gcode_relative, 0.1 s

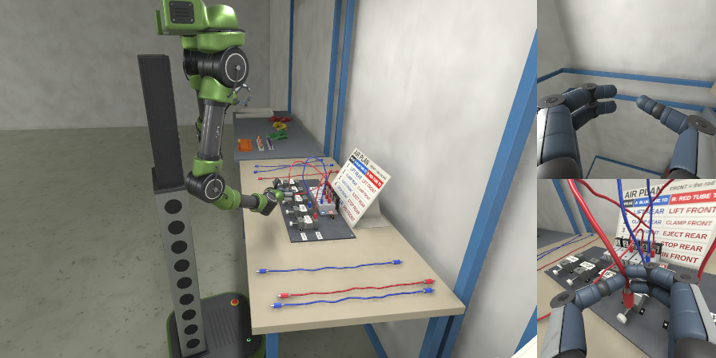R 430 1 154, 92 34 -18, 35 -94 -1, 1, tips 0 -10 129, 12 7 130, -12 10 130. L 428 582 542, 96 -17 21, 22 3 -97, 24, tips 0 21 129, 12 -20 130, -12 -20 130. Base. Camera -149 -1193 804, 33 85 -40, 93 -36 0

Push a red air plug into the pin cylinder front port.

T1 G91 G1 X8.7 Y3.1 Z-6.0 A-0.4 B-1.0 C-1.0 S0.0
T1 M100 (thumb) 0.0 2.2 -0.2
T1 M100 (index) 0.0 -1.0 -0.3
T1 M100 (middle) 0.0 -1.9 -0.8
T2 G91 G1 X0.6 Y0.3 Z-0.3 A0.0 B0.0 C0.0 S23.7
